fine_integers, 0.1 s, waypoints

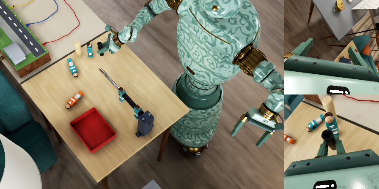R 433 -409 78, 59 -46 -66, -68 -72 -11, 23. L 370 467 396, 63 8 -77, 56 -74 38, 110. Base. Camera 1071 581 1688, -35 -35 -87, -76 64 5
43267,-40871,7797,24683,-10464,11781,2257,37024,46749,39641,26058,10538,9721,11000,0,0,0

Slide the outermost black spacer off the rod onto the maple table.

42278,-41368,4533,23577,-9316,12191,0,37034,46746,39620,26057,10537,9729,11000,-2,12,-2
